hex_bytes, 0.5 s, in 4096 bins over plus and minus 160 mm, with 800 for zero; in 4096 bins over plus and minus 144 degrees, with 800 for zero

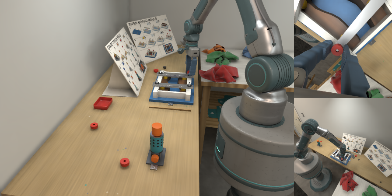R 234 521 1269, -1 100 -1, -22 1 98, 30. Base. Camera 598, 0 48 88, 100 0 0

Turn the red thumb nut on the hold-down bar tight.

7587A18017FC802B708D0800800800
